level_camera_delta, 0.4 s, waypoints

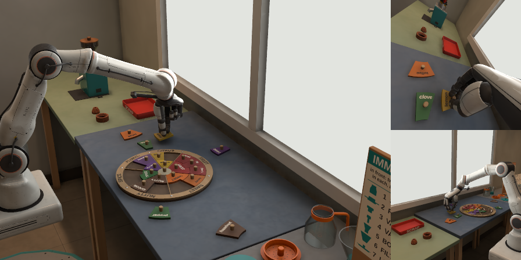R -139 867 1811, 0 100 1, 4 -1 100, 4, tips 21 53 176, 34 77 178, 8 78 177, -14 57 86, -30 57 78. Base. Camera 1696, -1 43 90, 100 1 0

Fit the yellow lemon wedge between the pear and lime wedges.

R504474480500532500496t500503499i499498499m500499499r499502497l500501498 B500500500
